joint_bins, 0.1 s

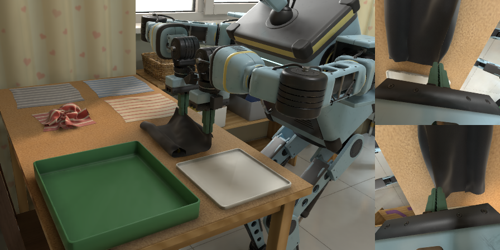R joints 129 37 -92 123 93 -88 -3, 415 -120 59, -1 1 -100, 100 -1 -1, 2. L joints 126 20 -90 112 92 -91 2, 421 31 58, -2 1 -100, -100 1 2, 2. Torso joints 281. Base. Camera 1028 847 506, -50 -77 -40, -85 53 5

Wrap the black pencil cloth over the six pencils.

129 127 130 122 131 126 123 0 129 127 130 121 131 126 123 1 128 128 128 128
